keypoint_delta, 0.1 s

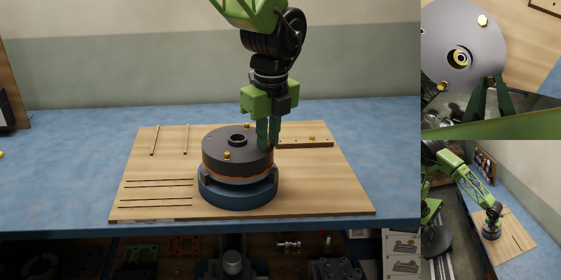R 103 409 649, 0 100 0, 86 0 51, 19. Base. Camera 538, -2 51 86, 100 4 0

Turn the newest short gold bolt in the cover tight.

R500500500509500489491500510 B500500500
